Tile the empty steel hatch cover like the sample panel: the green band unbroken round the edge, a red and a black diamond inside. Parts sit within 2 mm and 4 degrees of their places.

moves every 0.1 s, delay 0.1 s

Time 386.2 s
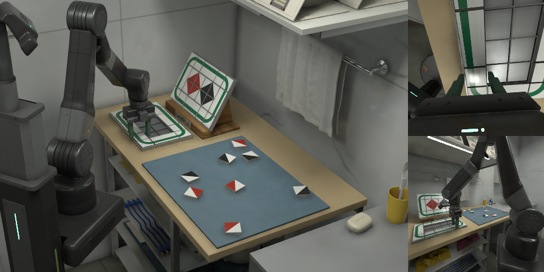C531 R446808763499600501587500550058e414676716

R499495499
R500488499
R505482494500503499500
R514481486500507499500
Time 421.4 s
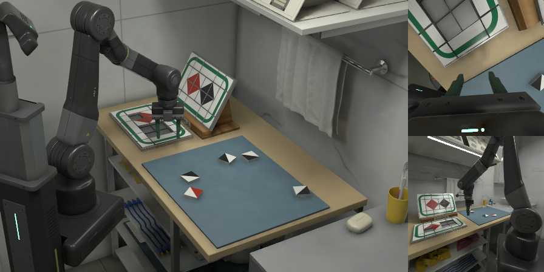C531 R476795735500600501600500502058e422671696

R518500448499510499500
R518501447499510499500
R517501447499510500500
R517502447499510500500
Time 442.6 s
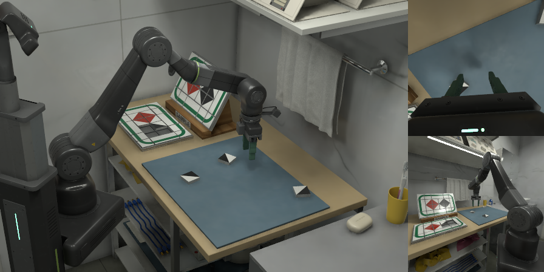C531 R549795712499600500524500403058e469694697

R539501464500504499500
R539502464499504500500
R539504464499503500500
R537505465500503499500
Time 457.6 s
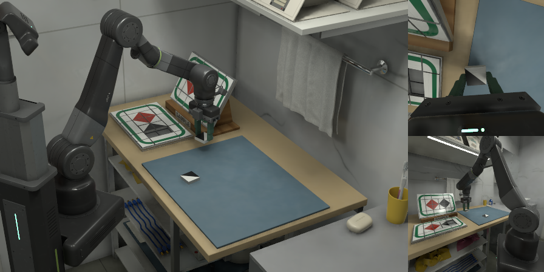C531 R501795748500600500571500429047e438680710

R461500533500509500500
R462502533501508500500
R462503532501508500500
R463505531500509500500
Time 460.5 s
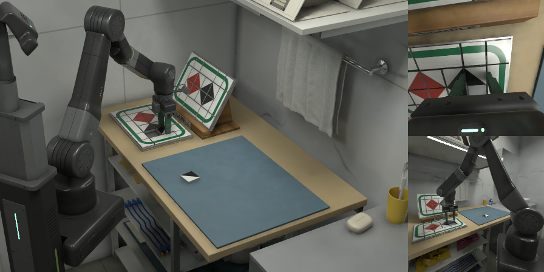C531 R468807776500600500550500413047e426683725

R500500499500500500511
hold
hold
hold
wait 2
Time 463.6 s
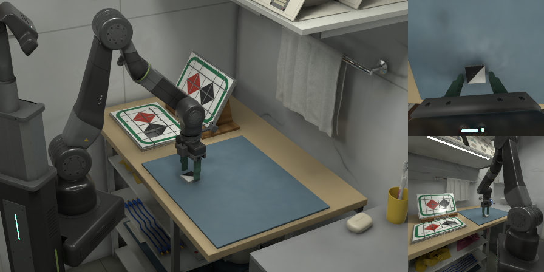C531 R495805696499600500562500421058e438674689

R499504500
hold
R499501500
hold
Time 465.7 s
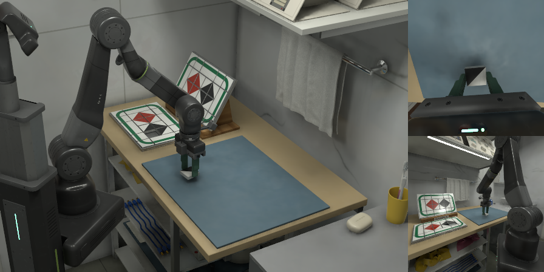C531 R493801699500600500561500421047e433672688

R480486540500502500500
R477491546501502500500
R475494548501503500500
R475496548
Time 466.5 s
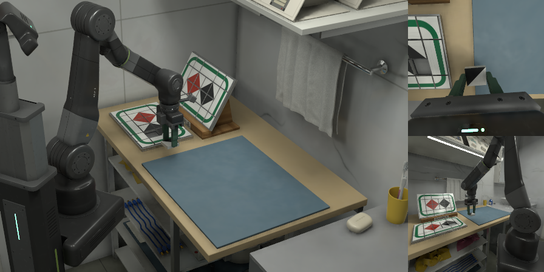C531 R473796738500600499555499416047e421671699

R476503548501503501500
R476505547501503501500
R477507546
R479508541501502500500
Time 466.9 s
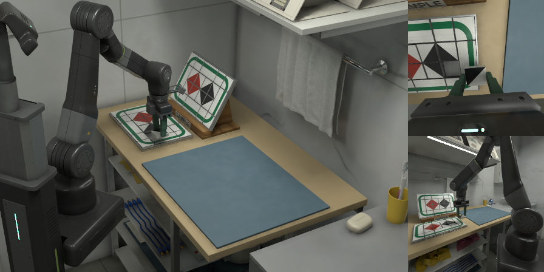C531 R463798758500600500552500414047e419674709

R483510534500502500500
R488511524
R493511514501501501500
R496508506
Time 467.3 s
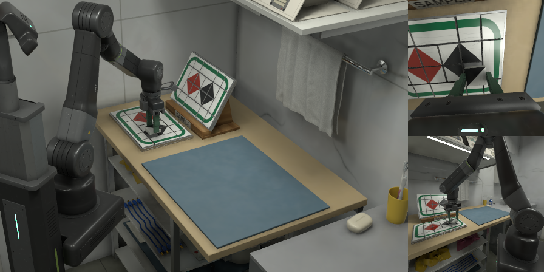C531 R457802769500600500550500413047e419677717

hold
hold
R500499499
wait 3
R500499499
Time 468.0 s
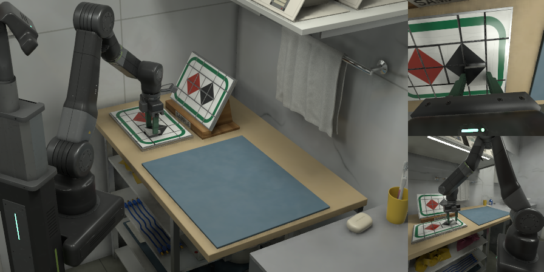C531 R457803769499600500550500413047e419678718

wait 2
R500501499
R501504498
R501505498
R500505499
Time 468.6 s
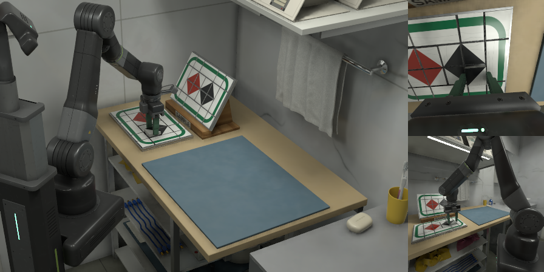C531 R457805769499600500550500413047e419678719

R499504500
R499503500
R499502499
R500502499
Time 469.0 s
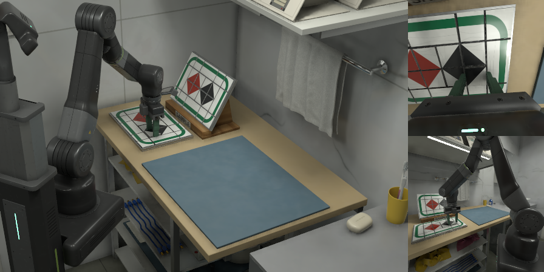C531 R457807769499600500550500413047e420679720

R500501499
hold
hold
R500500499500500500528
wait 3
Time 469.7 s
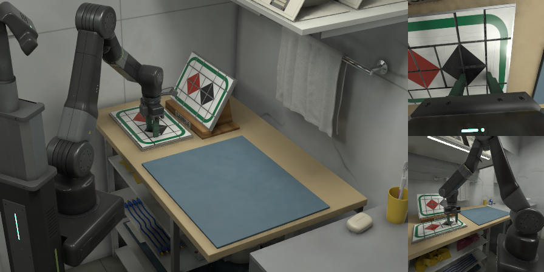C531 R457807769499600500550500413049e420679720

hold
hold
R499496499
R500488499
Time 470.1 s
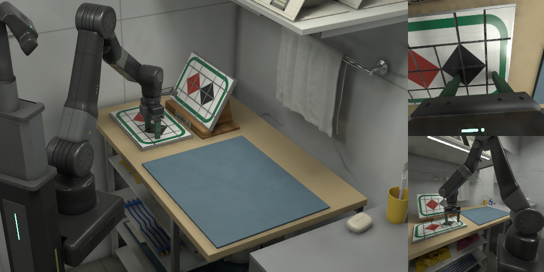C531 R457807769499600500550500413075e420679720

R500479503
R500472508
R500467516
R502463526500500499500
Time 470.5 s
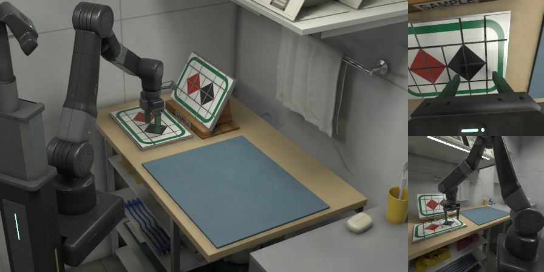C531 R457798772499600500550500413075e417676715

R503461531
R502462532
R501466529
R501471524
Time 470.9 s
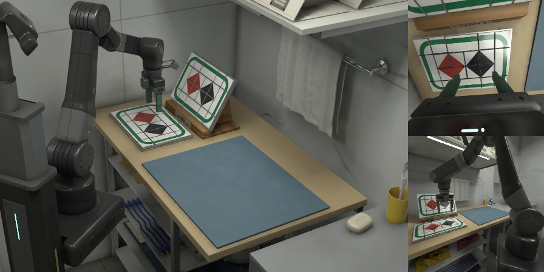C531 R458781785500600500550500413075e416677717

R501477518
R501484513
R500490507
R500496502
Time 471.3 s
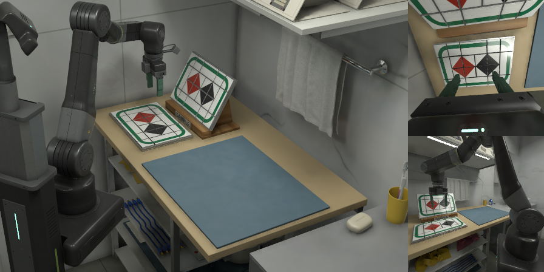C531 R458773792500600500549500413075e416677718

hold
hold
hold
hold
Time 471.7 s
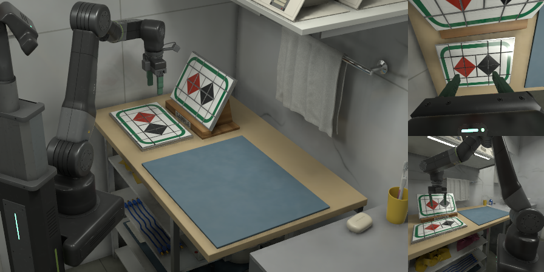C531 R458772793500600500550500413075e416677719

hold
hold
hold
hold
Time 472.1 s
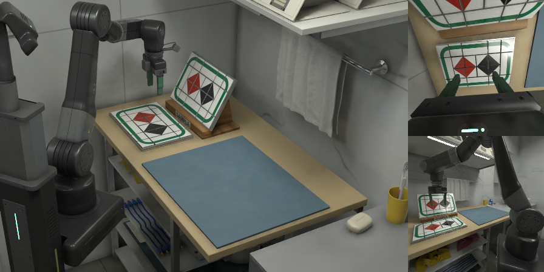C531 R458772793500600500550500413075e416677719

hold
hold
hold
hold
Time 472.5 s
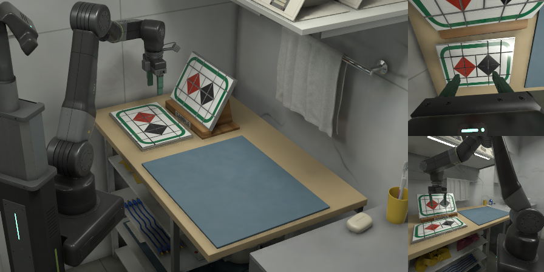C531 R458772793500600500550500413075e416677719

done
